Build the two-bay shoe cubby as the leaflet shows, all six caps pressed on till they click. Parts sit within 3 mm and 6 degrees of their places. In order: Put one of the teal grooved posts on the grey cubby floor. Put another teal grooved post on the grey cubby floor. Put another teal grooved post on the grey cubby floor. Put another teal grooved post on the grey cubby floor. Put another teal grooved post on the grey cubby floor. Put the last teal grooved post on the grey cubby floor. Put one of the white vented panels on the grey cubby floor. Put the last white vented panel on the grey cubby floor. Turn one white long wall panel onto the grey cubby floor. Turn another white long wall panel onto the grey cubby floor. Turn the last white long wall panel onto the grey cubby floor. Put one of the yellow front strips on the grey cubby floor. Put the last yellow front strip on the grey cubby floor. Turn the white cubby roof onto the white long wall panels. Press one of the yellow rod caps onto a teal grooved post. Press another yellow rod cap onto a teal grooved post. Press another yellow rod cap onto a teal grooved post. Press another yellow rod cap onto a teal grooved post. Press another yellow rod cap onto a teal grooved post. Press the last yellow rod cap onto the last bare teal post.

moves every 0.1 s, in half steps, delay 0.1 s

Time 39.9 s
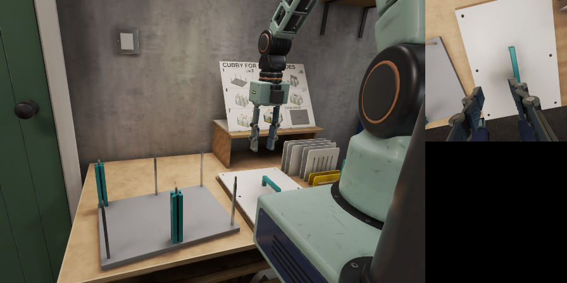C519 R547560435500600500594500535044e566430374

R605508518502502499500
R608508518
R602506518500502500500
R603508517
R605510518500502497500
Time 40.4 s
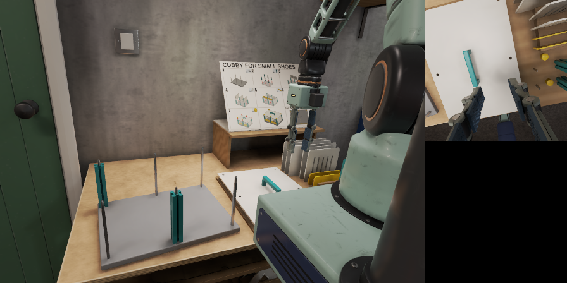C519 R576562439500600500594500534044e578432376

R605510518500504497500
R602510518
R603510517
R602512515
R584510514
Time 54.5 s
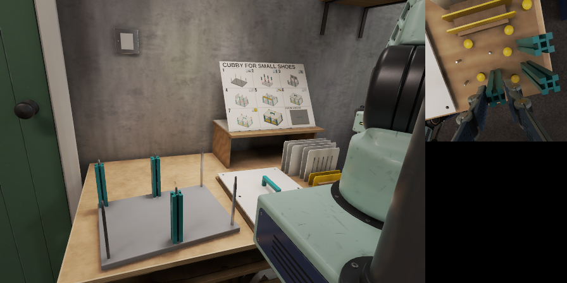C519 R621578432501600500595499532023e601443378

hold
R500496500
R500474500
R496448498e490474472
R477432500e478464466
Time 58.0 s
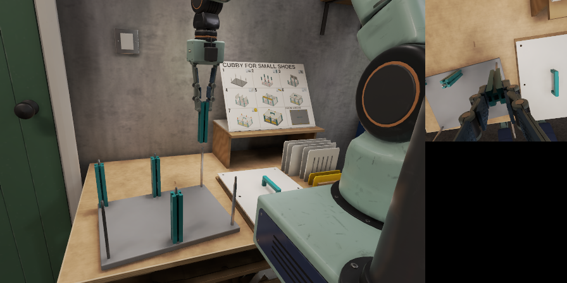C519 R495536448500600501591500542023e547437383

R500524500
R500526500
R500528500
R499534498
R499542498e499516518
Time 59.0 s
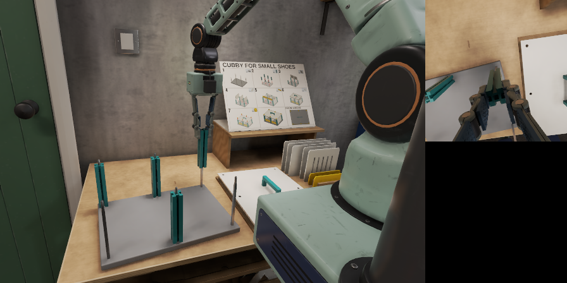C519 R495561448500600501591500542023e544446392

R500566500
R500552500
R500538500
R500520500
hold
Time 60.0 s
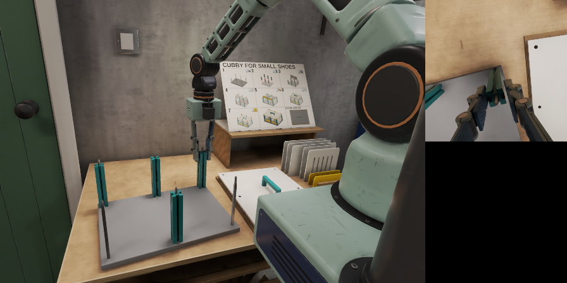C519 R495576448500600501591500542042e541452396

hold
hold
R500486500
R500460500
R507436499
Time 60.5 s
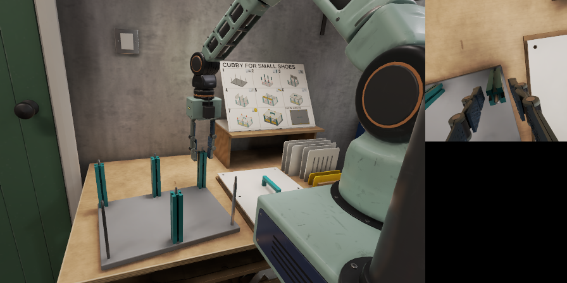C519 R495572448500600501591500542044e542450394

R520422499
R547432501
R581460504
R602484505497502500500e560474485
R607494506e560480488
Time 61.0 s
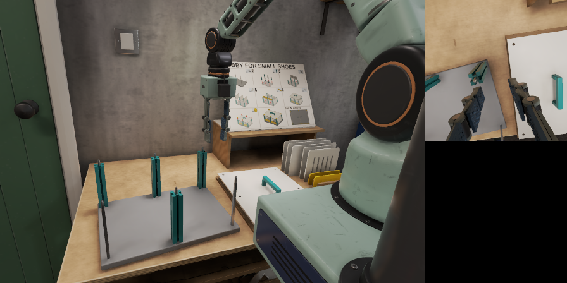C519 R511558448500600501591500542044e553440387

R609496504500502500500e556482483
R608500503500504500500e551484484
R611500503
R609502504499502498500
R609502504499504498500
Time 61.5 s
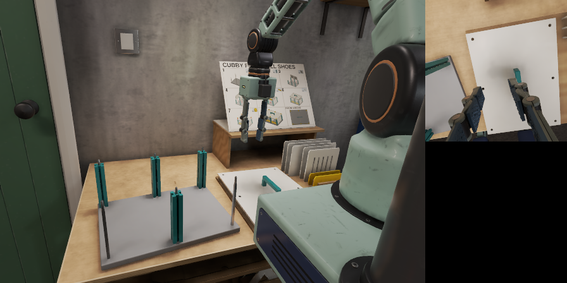C519 R542558449500600501592500540044e568436383

R608504503
R608506503
R607506506502504499500
R610506506
R608506503499504498500
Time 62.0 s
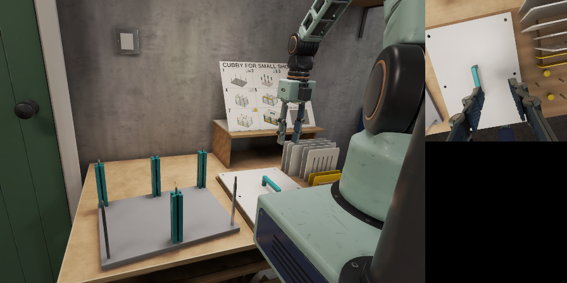C519 R571559450500600501593500537044e579436380

R609506504499504498500
R606508504e552516497
R609510504502504499500
R611512503
R609510504500502500500
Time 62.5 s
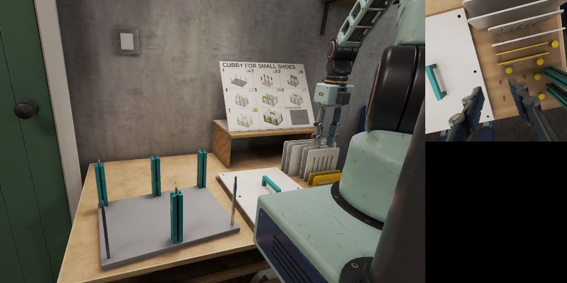C519 R601562450500600501594500534044e593440380

R609512504500502500500
R606514504
R605514502500502497500
R592514503
R569512503502502499500
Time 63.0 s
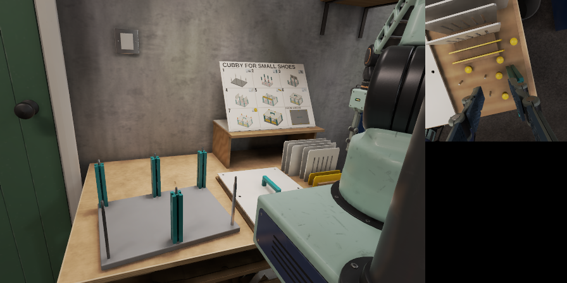C519 R629565451500600500595500533044e605448381

R540508501
R517502502
R503500500
hold
hold
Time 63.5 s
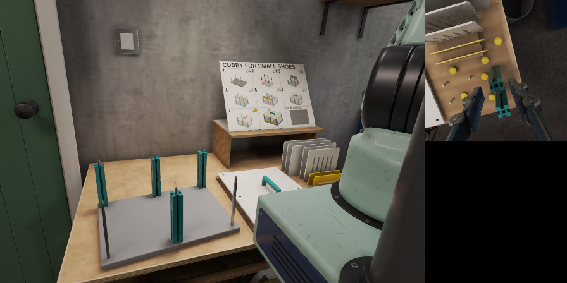C519 R635566451501600501595499532044e608450381

R500514500
R500530500
R499540498
R497540500
R498538501
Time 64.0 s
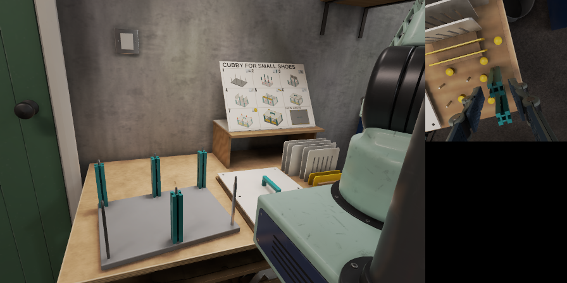C519 R634575451501600501595499532044e609454383

R500534500
R502520499
R500506500
R500500500499500498500
R500500500499500498460
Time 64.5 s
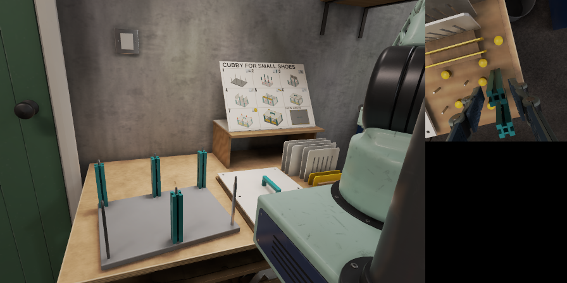C519 R635578451501600500595499532044e609456385

R500500500500500500460
R500500500500500500460
R500500500500500500462
hold
hold
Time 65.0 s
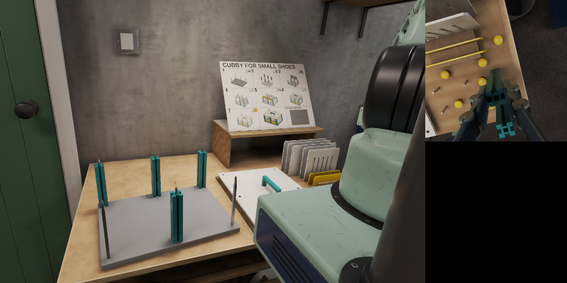C519 R635578451501600500595499532023e609456385

R500496500
R500474500
R497450500
R479432494
R456430487e475450469
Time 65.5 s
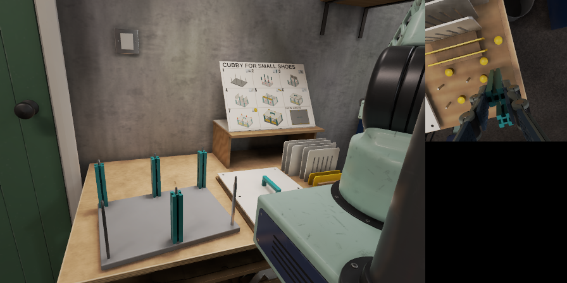C519 R633569451501600500595499532023e607451382

R430442480
R412458474498498501500
R402470471
R401472470
R401472467498498501500
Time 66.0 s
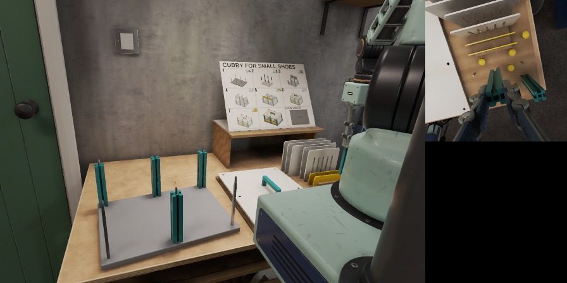C519 R607557443501600501594498533023e594436374

R401474467
R404476467
R403476466498498501500
R401476464
R403478463498498501500
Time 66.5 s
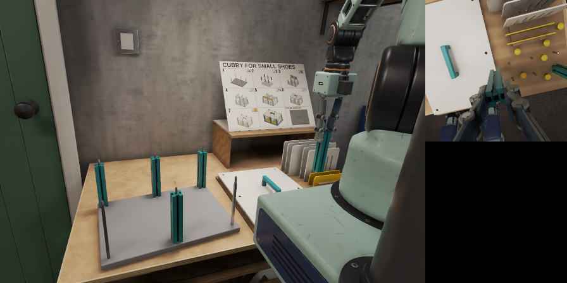C519 R580550433501600501594499534023e580427365

R403478463
R402478461498498501500
R403480460
R405480459498498501500
R405480459
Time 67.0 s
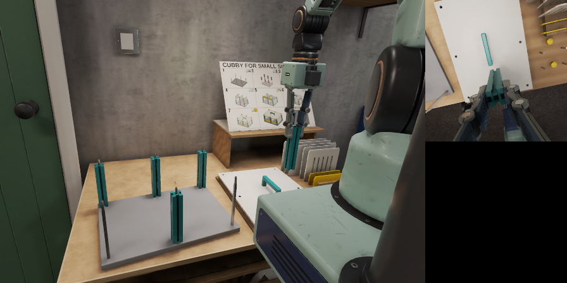C519 R556545424501600500593499536023e569421356

R404482457500498503500
R404482457501496502500
R405484456
R404484454498498501500
R408484453
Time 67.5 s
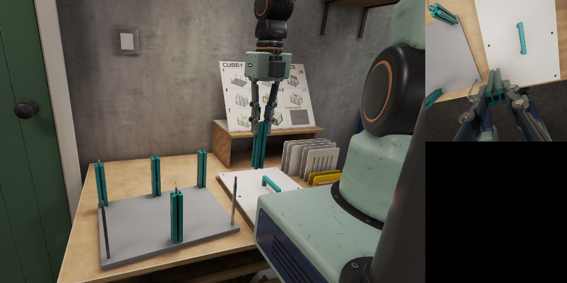C519 R529540412501600501593499538023e561419348

R408484453498498501500e488498492
R404486452
R407488452498498501500
R406488450
R408488451500498503500
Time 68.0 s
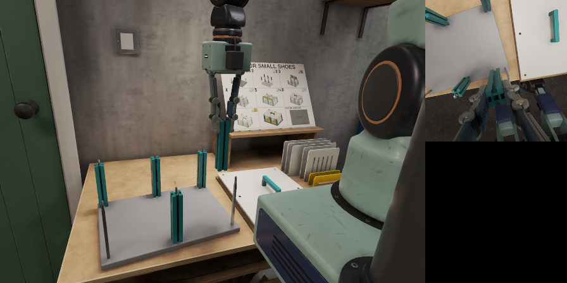C519 R504537399501600501592499539023e556419348

R409488448
R410490447498498501500
R409492448500496500500
R409494448
R408494443e462516533
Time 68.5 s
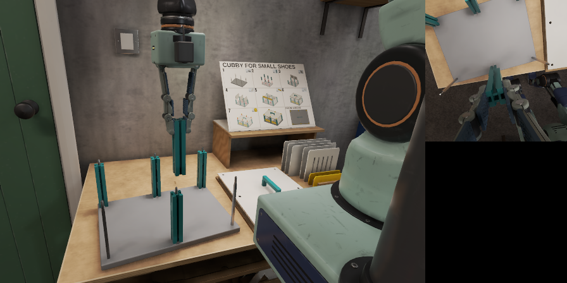C519 R478534385501600501591499541023e548422354

R409496442e458520534
R411498444500498503500
R415502446
R420504446
R436506456
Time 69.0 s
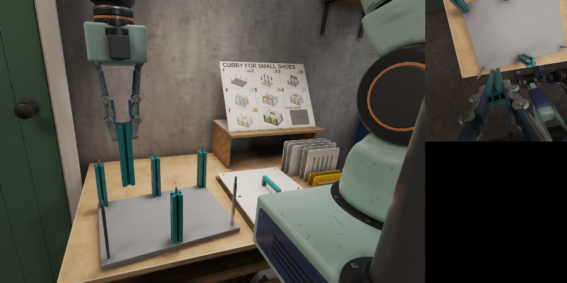C519 R454534369500600501591499542023e534428361

R455504470
R477502485
hold
hold
hold
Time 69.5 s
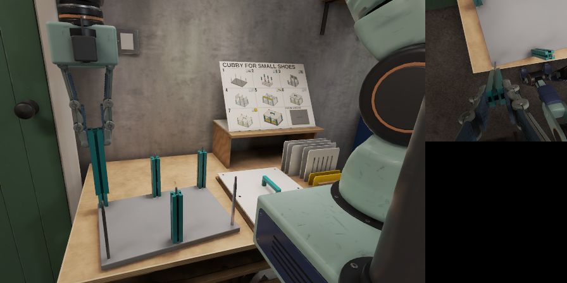C519 R448535365499600501591500542023e529430361

R497510500
R496520501
R496524501
R497522500498500501500
R500524500
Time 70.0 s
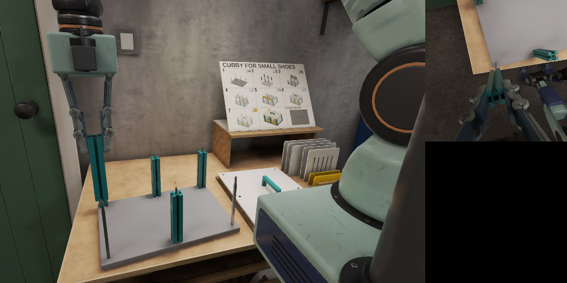C519 R447539365499600500591501542023e527432363

R501526502
R500532500
R500542500
R500556500
R500568500e472528523
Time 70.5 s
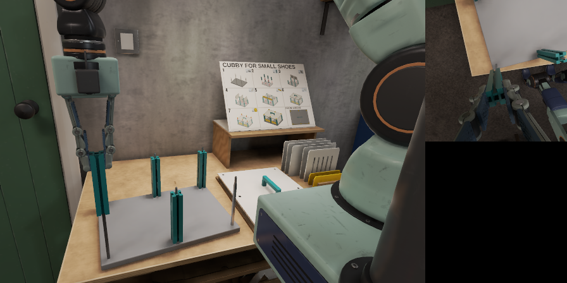C519 R448550365499600500591501542023e523435365

R500578500
R500580500
R500578500
R500570500
R500554500
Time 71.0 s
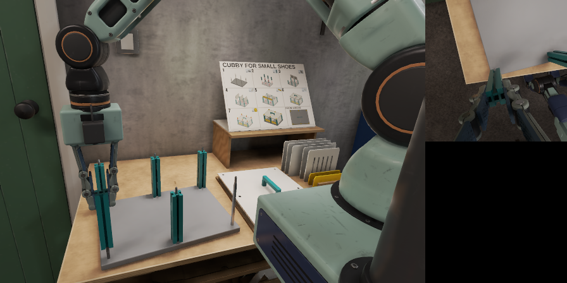C519 R448573365499600500591501542023e514444370

R500540500
R500520500
hold
hold
R500502500500500500521
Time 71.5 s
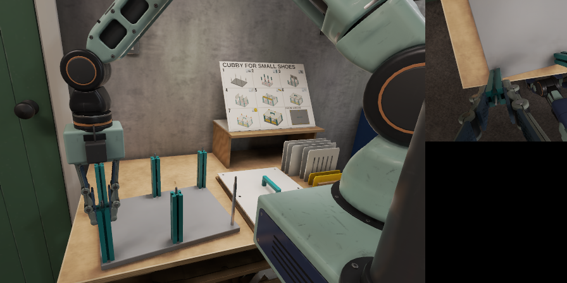C519 R447576365499600500591501542023e511446371

hold
hold
hold
hold
hold
R500486500
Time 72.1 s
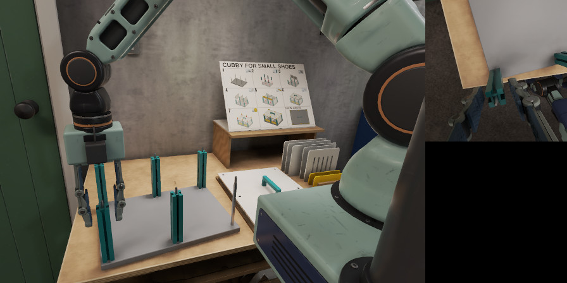C519 R447577365499600500591501542044e511446371

R500462500
R505438503e533472496
R515422506
R537430514499500498500
R570458526
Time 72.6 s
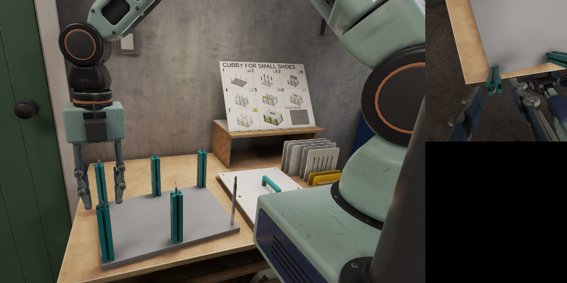C519 R450562366499600500591501542044e521438368

R591484537
R598494539499502498500
R600496537
R601496539497502497500e567474494
R600496540
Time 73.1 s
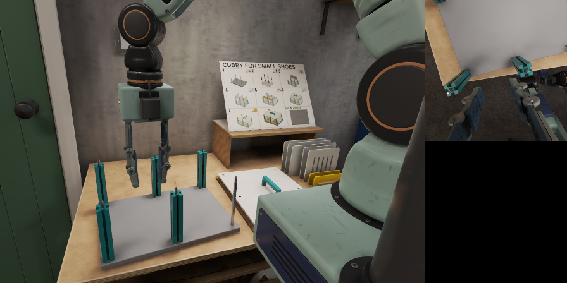C519 R478558377499600499591501541044e541428366

R597498540
R597500537497502497500
R598500539
R601502539497502497500
R598502539
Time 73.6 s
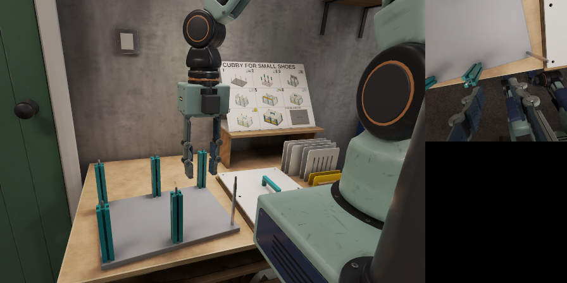C519 R502558386500600498592501540044e555423360

R597500540499502498500
R598500539497502497500
R597502537497502497500e536498494
R597504537e536500497
R598504539499502498500e533502499
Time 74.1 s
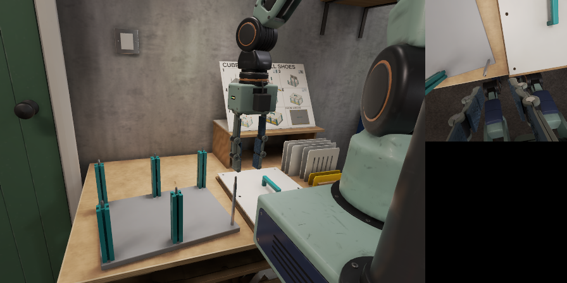C519 R529559397501600495592501538044e566422357

R600502540497502497500e532504502
R600502540499502496500e533506506
R598504539500502497500
R597504537499502498500
R597506537497504497500
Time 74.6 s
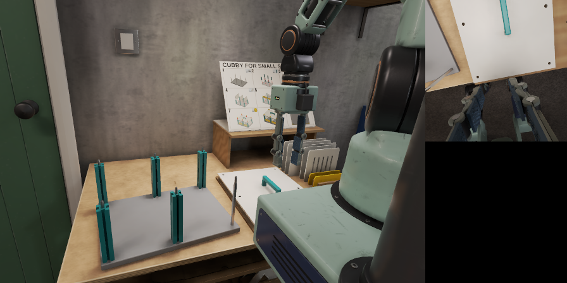C519 R557559407502600493593501537044e576423359

R598506542
R600506540500502497500
R598504539500502497500
R598506539499502496500
R598506539e549526522
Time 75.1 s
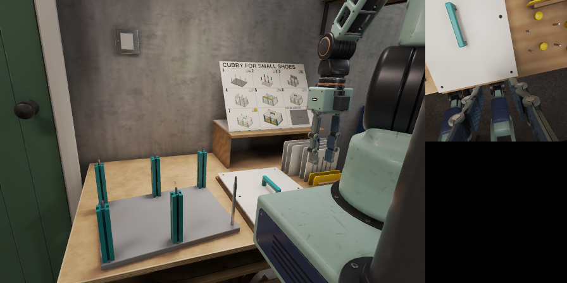C519 R587561419503600491594500534044e587428364

R597506540499502498500
R598508539499502498500
R598510539
R596508538500502497500
R600508540
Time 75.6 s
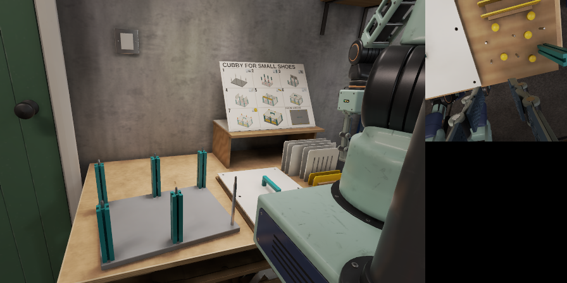C519 R611563428503599489594500533044e601437370

R596510538
R594512537499502498500
R582512531e541544518
R559510525
R535504515
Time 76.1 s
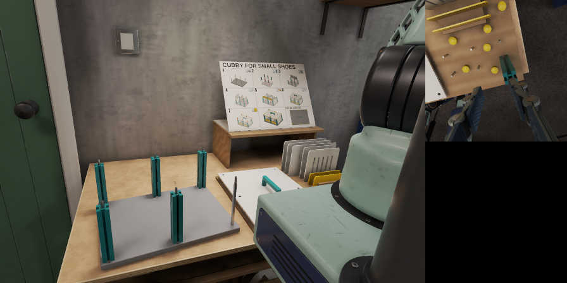C519 R637566438503599488595501532044e612449376

R516502507
hold
hold
hold
hold
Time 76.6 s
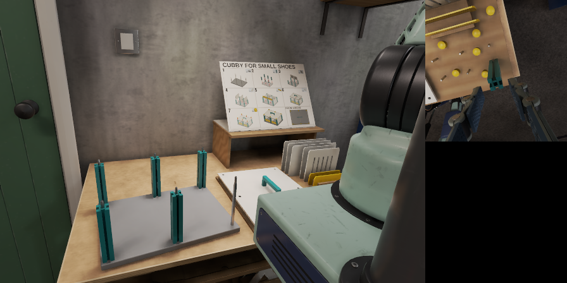C519 R639566439504599488595500532044e613450376

R500514500
R499528498
R497538500
R498540501
R500538500
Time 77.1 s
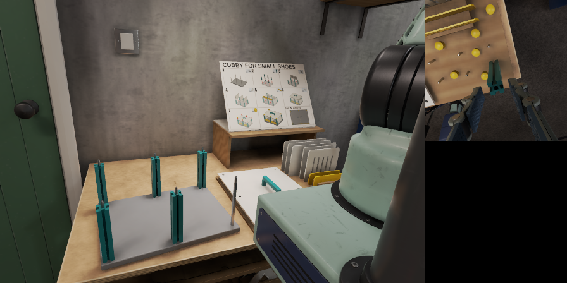C519 R638572438504599488595500532044e614453379

R500532500
R500520500
hold
hold
R500498500502500499460
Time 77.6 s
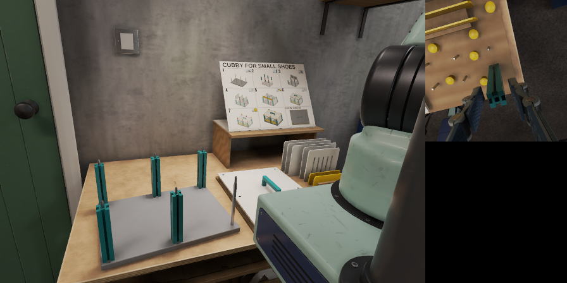C519 R639578439504599489595500532044e615456380

R500500500500500500460
R500500500500500500460
R500500500500500500467
hold
hold
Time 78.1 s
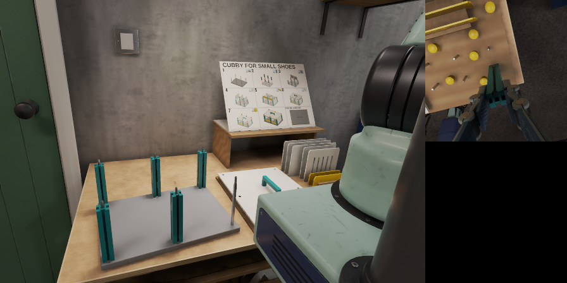C519 R639578438504599489595499532023e614455380

R500496500
R500474500
R496448498
R477430493
R455428485500498500500
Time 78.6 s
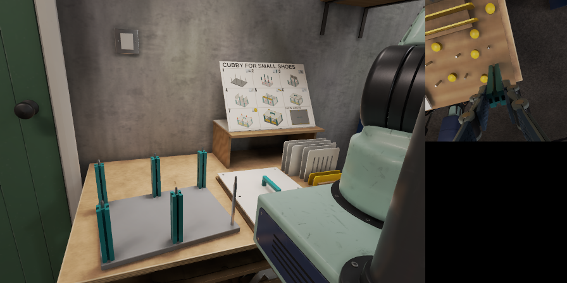C519 R638570438505599489595499532023e611449377

R429440475e462446466
R411456469498498501500
R404466467
R400468465498498501500
R401470467498496501500
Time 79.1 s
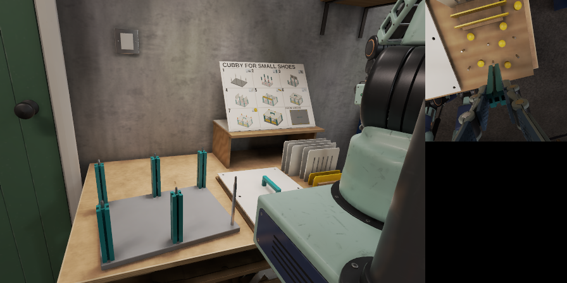C519 R616557431505599490594498534023e598435368

R400470465
R400472465497498503500
R400472465498496501500
R400472465e455474470
R398474467498498501500
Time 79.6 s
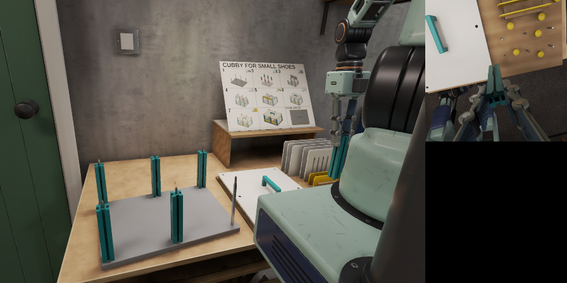C519 R589549422506599490593498537023e583425359

R400474465497496503500
R400474465
R400476465500496503500
R401476467
R398476467498498501500
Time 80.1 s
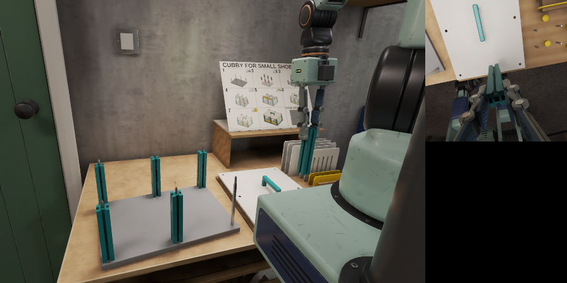C519 R559541412505599490592499539023e571420350

R395476466498498501500
R397478465498496501500
R400480465
R401482467
R408484469500498503500
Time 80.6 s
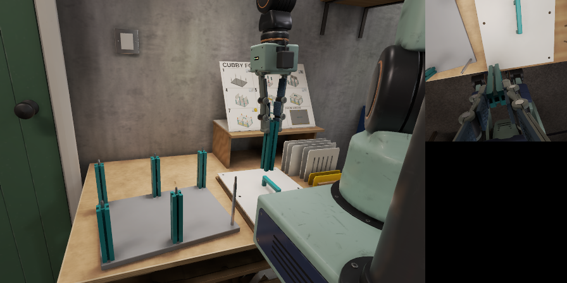C519 R531536402506599490591499541023e563418346

R426490475
R446496482e500504516
R472500491498500501500
hold
hold
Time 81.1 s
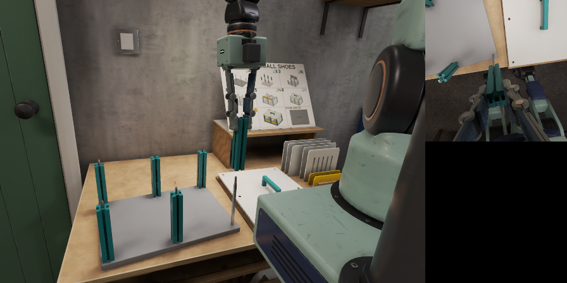C519 R518534398505599489591500542023e562419348

hold
R500510500
R499520498
R499524498
R500524500
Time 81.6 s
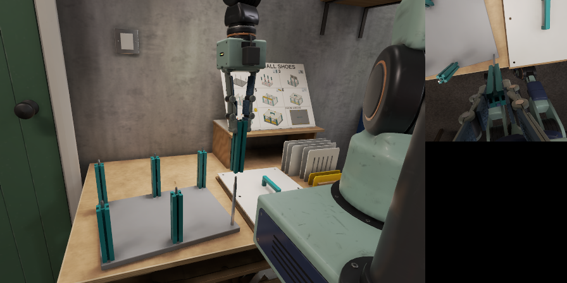C519 R518538398505599489591500542023e562420351

R500524500
R500526500
R500534500
R500542500
R500556500
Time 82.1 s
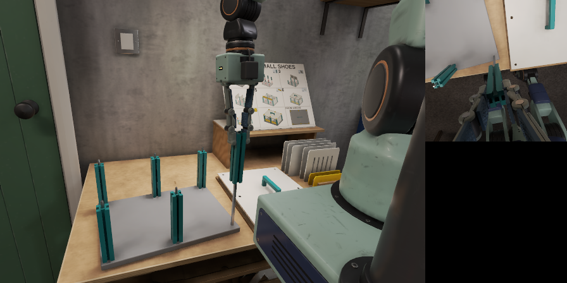C519 R518547398505599489591500542023e563422358

R500568500
R500578500
R500582500
R500576500e488536561
R500566500e488534551
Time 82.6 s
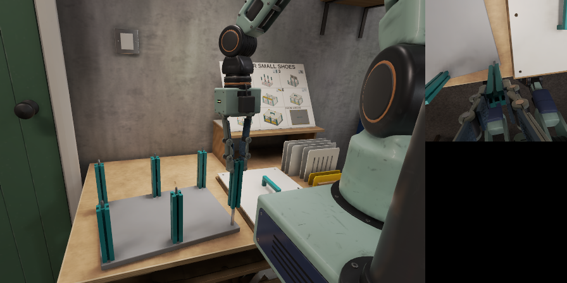C519 R518566398505599489591500542023e561430375

R500554500e486526540
R500538500e486518527
R500520500e492510512
Re498502501
hold
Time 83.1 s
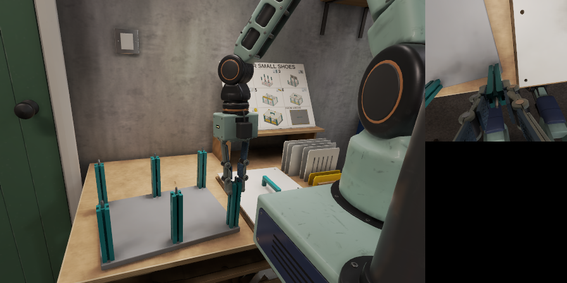C519 R518576398505599489591500543023e558435381

hold
R501502502500500500517
hold
hold
hold
